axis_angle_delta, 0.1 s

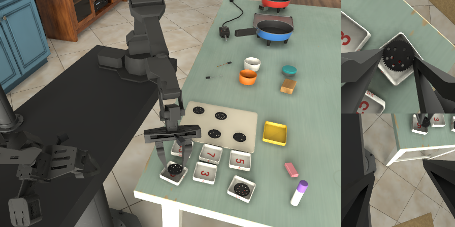R 230 -173 153, 30 50 -81, 91 11 40, 66. L 376 3 37, 21 -39 -90, -88 -47 0, 41. Camera 535 -461 635, -26 72 -64, 94 34 0

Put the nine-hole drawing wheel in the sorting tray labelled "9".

right position: 0.0 0.0 0.0; rotation: 0.72 -0.18 -0.67 0.1
left position: -0.2 -0.2 -1.1; rotation: 0.91 0.37 -0.21 1.5; gripper: 3.8
